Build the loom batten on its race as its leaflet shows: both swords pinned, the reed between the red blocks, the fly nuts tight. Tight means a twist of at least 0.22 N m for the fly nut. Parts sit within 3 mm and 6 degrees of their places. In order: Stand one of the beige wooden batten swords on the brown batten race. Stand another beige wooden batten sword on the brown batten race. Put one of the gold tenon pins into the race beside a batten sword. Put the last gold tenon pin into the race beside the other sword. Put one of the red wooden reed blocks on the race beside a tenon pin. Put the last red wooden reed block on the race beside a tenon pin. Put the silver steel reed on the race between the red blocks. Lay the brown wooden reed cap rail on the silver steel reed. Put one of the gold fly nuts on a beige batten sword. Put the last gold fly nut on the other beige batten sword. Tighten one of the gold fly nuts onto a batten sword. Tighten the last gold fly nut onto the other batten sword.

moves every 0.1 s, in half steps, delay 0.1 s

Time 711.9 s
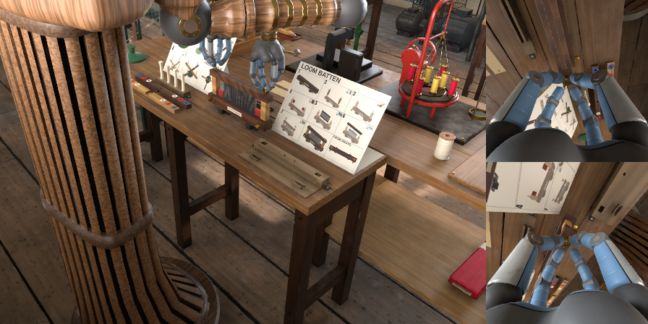C534 R522681650500600499411499454023t500479679i521500679m500521679r478500679e567582560 L470681708500600500479500402024t500522679i522500679m500478679r478500679e370582707

R498498499502406501500e498494506 L500498497500406500500
R498506499502412501500 L499506494500412500500e506516499
R500516497501420498500 L500514497500420500500
R500520497501456498500 L498520499500454500500
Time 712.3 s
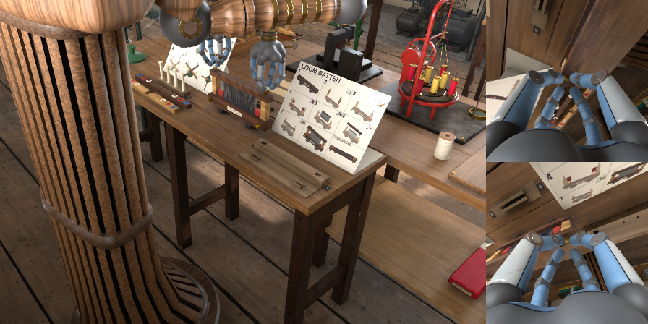C534 R522682650500600500469500405023t500479679i521500679m500521679r478500679e567580561 L470682708500600500553500415024t500522679i522500679m500478679r478500679e369584707

R498522496500508500500 L500522497500508500500e513514499
R500514497500552500500 L501514498501554498500e514498501
R500506497500580500500 L500504497501580498500e510500500
R500498497500592500500 L498498496500592500500
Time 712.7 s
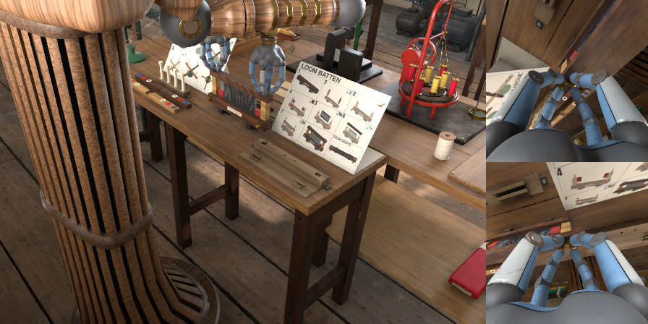C534 R522686650500600499464500407023t500479679i521500679m500521679r478500679e567583561 L470686708500600500548500412025t500522679i522500679m500478679r478500679e370585707

R500498497500596500500i500501500e499516502 L498498496500594500500m501501499e513494499
R500500497501596498500 L500500497500594500500t500499499
R498498499501594498500e499512502 L500498500500596500500
R498500499500594500500i500502500r501498499 L498498499500596500500m502502499
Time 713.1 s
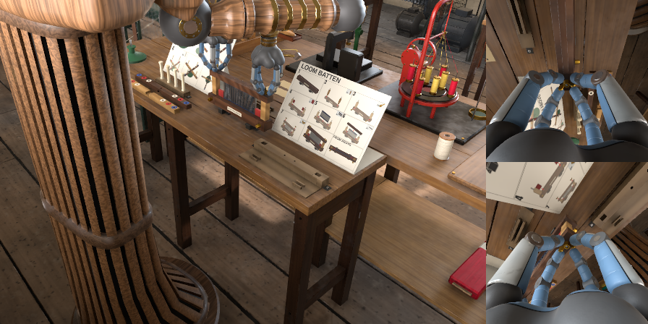C534 R522686650500600500408500461023t500479679i522499679m500521679r477501679e567586560 L470686708500600500472500404026t500523679i522500679m499477679r478500679e370584707

R500500497500596500500e498516499 L500496497502594501500t500498499m502502499e509496502
R500500497500596500500r502498499 L500498497502594501500e510492500
R500498497500594500500 L500498497500594500500
R500498497500594500500i499501500r502498500e498520499 L500498497500594500500m502503499e510498500
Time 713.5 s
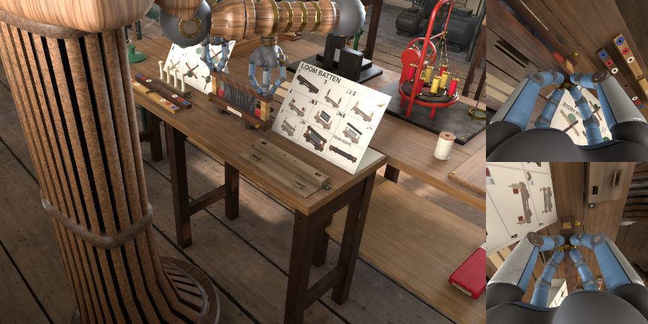C534 R522686650500600500403500523023t500479679i522500679m500521679r478501679e567588560 L470686708500600500421500439026t500523679i522500679m499477679r478500679e371583707

R500498497500596500500 L500498497500596500500t500498499
R500498497500596500500e497516500 L500498497500596500500e510496503
R500498497500594500500i498501499 L498498499500594500500
R498498499500594500500r501498499 L498498499500594500500e510496500
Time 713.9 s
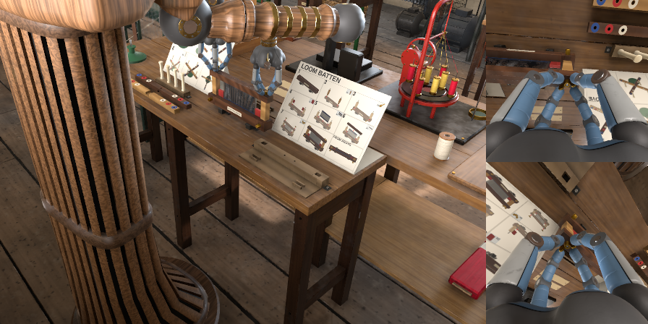C534 R522686650500600500442500581023t500479679i523500679m500521679r478500679e567592558 L470686708500600500400500507024t500522679i522500679m500478679r478500679e371581707

R498500499500596500500e497520500 L500498497500594500500
R500498497500596500500r501498499 L500496497502594501500
R500498497500594500500i498501499 L500498497502596501500
R498498496500594500500e496520502 L500498497500596500500t500498500e507502500
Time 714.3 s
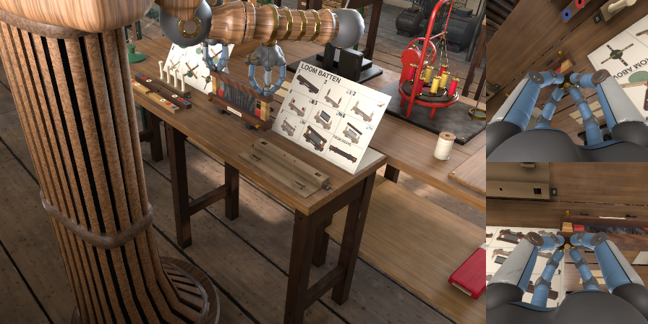C534 R522686650499600500519500598023t500479679i523500679m500521679r478499679e567598557 L470686708500600500435499576024t500522679i522500679m500478679r478500679e372580707

R500498497501594498500 L498498499500594500500
R500498497501594498500 L498498499500594500500e510498500
R500500497500596500500i497502499 L500498497500594500500
R498498499500596500500e493526502 L500498497500596500500e507500500
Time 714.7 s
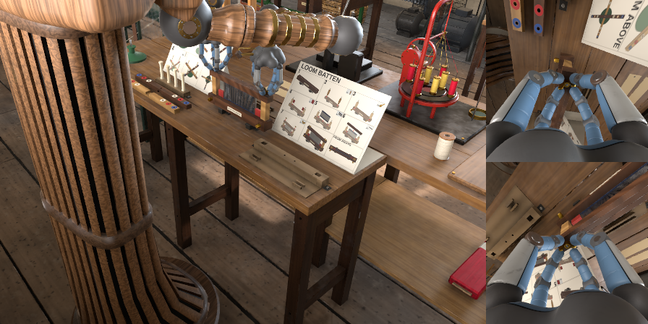C534 R522686650500600500578500562023t500479679i522500679m500521679r478499679e566602556 L470686708500600500502500600022t500521679i522500679m500479679r478500679e372579707

R500500497500596500500r501500500 L500498497500596500500
R500498497500594500500e494526498 L500498497500594500500t500500499e507500500
R500498497500590500500 L498498496500590500500m500501499
R498498499501580498500e493520502 L500498497500580500500e506502499
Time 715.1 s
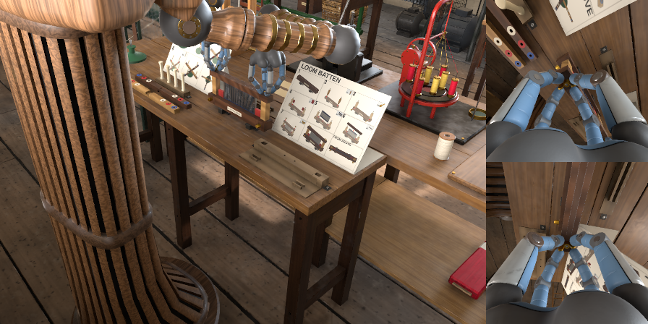C534 R522686650500600500600500495023t500479679i521500679m500521679r478499679e565608555 L470686708500600500567500574023t500521679i522500679m500479679r478500679e372579707

R498500499501560498500r502500499 L500498497500560500500
R500498497500530500500i499501499 L498498499500530500500
R500498497 Lm501501500
L500498497m501500500
